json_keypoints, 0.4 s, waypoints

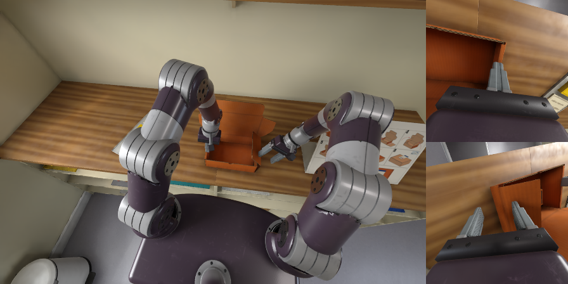R 410 -158 95, -18 48 -86, 4 88 48, 63. L 401 119 88, -9 8 -99, -6 99 8, 0. Base. Head 12 58. Camera 8 11 788, 52 11 -84, 21 -98 0
{"right": {"points": [430.8, -215.7, 197.9, 408.0, -194.6, 74.7, 411.2, -121.6, 114.8]}, "left": {"points": [412.4, 110.0, 207.5, 400.3, 129.0, 89.2, 401.6, 109.1, 87.5]}, "base": [0.0, 0.0, 0.000], "head": [0.207, 1.006]}

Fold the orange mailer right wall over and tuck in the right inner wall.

{"right": {"points": [442.6, -144.4, 190.6, 400.7, -138.8, 72.1, 405.9, -67.8, 97.7]}, "left": {"points": [412.5, 112.6, 200.8, 399.5, 130.9, 82.5, 400.7, 111.0, 80.9]}, "base": [0.0, -0.1, 0.000]}
